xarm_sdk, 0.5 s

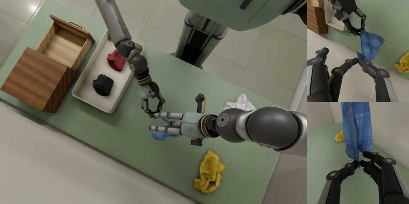R 443 -20 999, 54 66 -52, 81 -58 12, 0, tips 0 -6 142, 23 21 147, 0 11 144, -23 21 147. L 479 65 1192, 23 -38 -90, -19 88 -43, 0, tips 0 10 145, 23 -78 145, 0 -5 147, -23 -87 142. Base. Camera 508 -5 1783, -12 -6 -99, -46 89 0
right.set_servo_cartesian([442.6, -20.4, 999.3, 167.4, -57.9, 65.3])
right.set_gripper_position(0)
right.move_thumb(0.0, -6.0, 142.3)
right.move_index(23.0, 21.1, 146.7)
right.move_middle(0.0, 11.0, 143.9)
right.move_ring(-23.0, 20.9, 146.8)
left.set_servo_cartesian([478.9, 65.1, 1192.1, -154.6, 7.3, -164.2])
left.set_gripper_position(0)
left.move_thumb(0.0, 10.1, 145.1)
left.move_index(23.0, -77.9, 145.2)
left.move_middle(0.0, -5.4, 147.5)
left.move_ring(-23.0, -86.6, 141.6)
base.move(0.0, 0.0, 0.0)

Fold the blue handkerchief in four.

right.set_servo_cartesian([436.1, -40.4, 1013.1, 162.8, -49.1, 73.6])
right.move_thumb(0.0, 3.7, 137.7)
right.move_index(23.0, 21.6, 146.6)
right.move_middle(0.0, -3.9, 137.3)
right.move_ring(-23.0, 20.8, 146.8)
left.set_servo_cartesian([465.5, 87.1, 1178.1, -153.3, 4.3, -152.7])
left.move_thumb(0.0, -17.8, 127.9)
left.move_index(23.0, -77.8, 145.3)
left.move_middle(0.0, 36.5, 115.8)
left.move_ring(-23.0, -89.0, 139.3)
